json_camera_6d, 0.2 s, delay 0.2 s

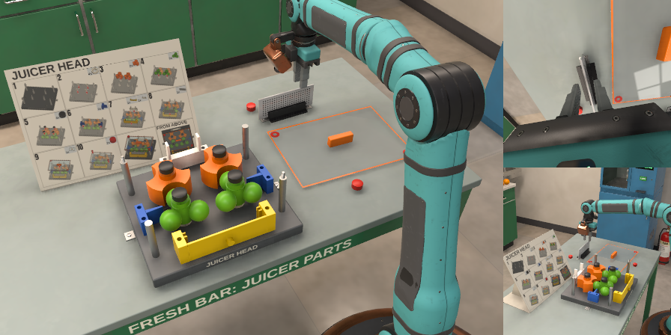R 138 -247 1408, 1 74 68, 42 61 -67, 26. Base. Camera 884, -1 -73 -68
{"arm": {"position": [0.138, -0.247, 1.408], "rotation": [0.907, -0.289, 0.308, 0.422, 0.612, -0.669], "gripper": 0.026}, "base": [0.000, 0.000, 0.000]}

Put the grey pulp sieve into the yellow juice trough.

{"arm": {"position": [0.139, -0.248, 1.409], "rotation": [0.907, -0.293, 0.303, 0.421, 0.614, -0.667], "gripper": 0.026}, "base": [0.000, 0.000, 0.000]}
